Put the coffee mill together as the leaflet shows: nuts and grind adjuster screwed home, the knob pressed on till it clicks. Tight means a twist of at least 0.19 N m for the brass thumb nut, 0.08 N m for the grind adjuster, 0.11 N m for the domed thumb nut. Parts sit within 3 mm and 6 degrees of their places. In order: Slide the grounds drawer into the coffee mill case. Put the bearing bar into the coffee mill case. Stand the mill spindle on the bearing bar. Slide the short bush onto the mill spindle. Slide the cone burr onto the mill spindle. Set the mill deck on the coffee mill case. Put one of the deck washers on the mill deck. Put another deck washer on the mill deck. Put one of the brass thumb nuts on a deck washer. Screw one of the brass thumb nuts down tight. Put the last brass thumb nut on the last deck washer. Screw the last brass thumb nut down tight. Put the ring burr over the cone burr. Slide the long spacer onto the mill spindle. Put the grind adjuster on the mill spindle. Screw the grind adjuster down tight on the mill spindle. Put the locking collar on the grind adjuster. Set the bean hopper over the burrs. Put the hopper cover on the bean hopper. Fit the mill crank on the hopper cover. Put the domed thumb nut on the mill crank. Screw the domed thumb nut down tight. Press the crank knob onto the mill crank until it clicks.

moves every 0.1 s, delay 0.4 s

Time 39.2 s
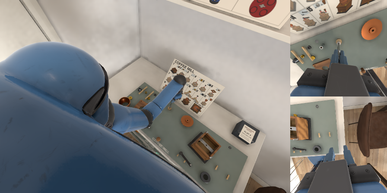C557 R632678228515597520580500440032e550652206 L551697369500600500530500405008e497641310

L508493486500501500500
L516487473500502500500
L524480462500502500500
L529476455500503500500
L531475451499503500500
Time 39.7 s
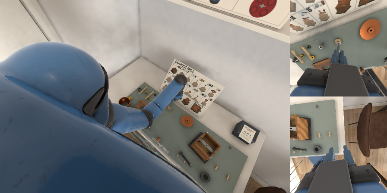C557 R632678228515597520580500440032e550652206 L552696367500600500530500404008e498641309

L532475450499503500500
L532475450500503500500
L533475450500503498500
L534475450500503496500
L534477449501503496500
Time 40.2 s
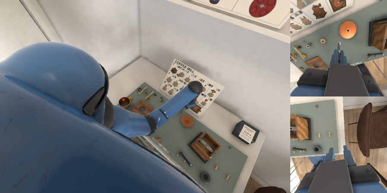C557 R632678228515597520580500440032e550652206 L567684345500600501525501403008e501643301

L534481449501503496500
L533488448499503499500
L531496449498503503500
L526506458499503504500
L519516469499502503500
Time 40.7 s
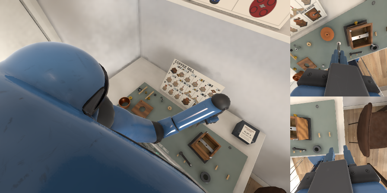C557 R632678228515597520580500440032e550652206 L586671316505600502519501402008e510640293

L511525483
L504529494
L500524499
L499515500
L500506500500501500500
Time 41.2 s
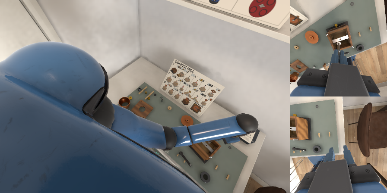C557 R632678228515597520580500440032e550652206 L600676293500600501514501401008e522634284

hold
L500499500500500500500
hold
L499500501
hold
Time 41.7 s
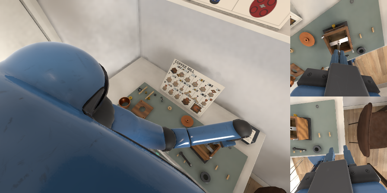C557 R632678228515597520580500440032e550652206 L601684293500600500514500401008e522635284

L500501501
L500502500
L501503500
L500505500
L500505500
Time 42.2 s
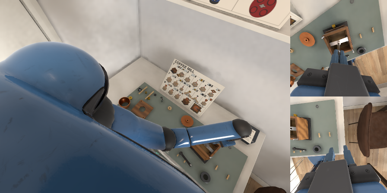C557 R632678228515597520580500440032e550652206 L600684293500600500514500401008e521635284

L500505500
L500505500
L499504500
L499502500
hold
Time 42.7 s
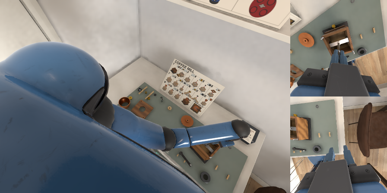C557 R632678228515597520580500440032e550652206 L601687293500600500514500401008e521635284

L500500500
hold
hold
L500500500500500500516
hold
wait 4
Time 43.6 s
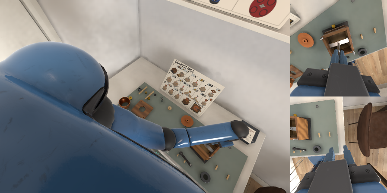C557 R632678228515597520580500440032e550652206 L601688293500600500514500401008e521635284

L500498500
L500495500
L500485500
L500470500
L495466505500501501508
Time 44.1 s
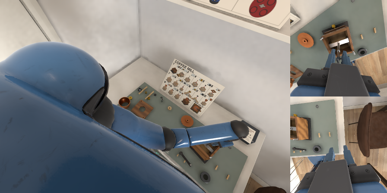C557 R632678228515597520580500440032e550652206 L601688293500600500514500401024e521635284

L487473514500504502500
L478486526500507502500
L469500538501511501500
L461511545501513501500
L458517548502513503500
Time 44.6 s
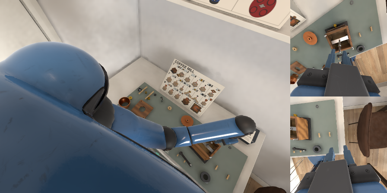C557 R632678228515597520580500440032e550652206 L599676295500600500512500401024e522634285

L457520549502514506500
L457521549502514508500
L457522549502513509500
L457522549501514510500
L457521549501514509500
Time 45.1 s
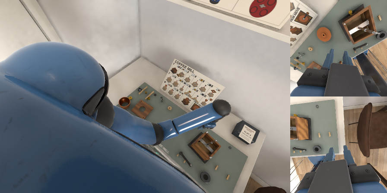C557 R632678228515597520580500440032e550652206 L580679317496600503490502401032e510641291

L457521550502514507500
L457521550503514506500
L457521550504514506500
L458521550504514505500
L459521550504514505500
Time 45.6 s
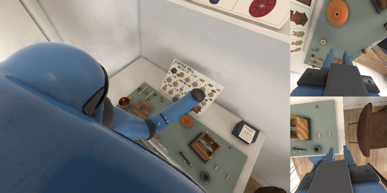C557 R632678228515597520580500440032e550652206 L553692348481598508461500408032e498644298

L458521551504514505500
L458521551505514505500
L459520551505514504500
L459520551505514504500
L461519550505514504500
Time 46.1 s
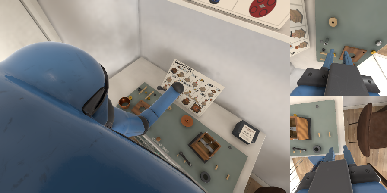C557 R632678228515597520580500440032e550652206 L529704376475595519438499422032e491645304

L464518547505513503500
L470515538505511502500
L481510525504507502500
L490504514503504501500
hold
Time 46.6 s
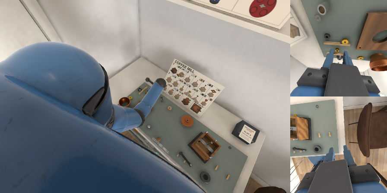C557 R632678228515597520580500440032e550652206 L506715403475591533420499440032e487642314

L500500500
L501500500500500500500
hold
hold
hold
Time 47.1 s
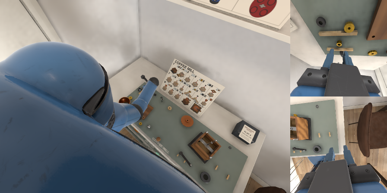C557 R632678228515597520580500440032e550652206 L501718410476589538416500446032e485641317

hold
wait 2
L501503500
L501508500
L500514500
L501518500
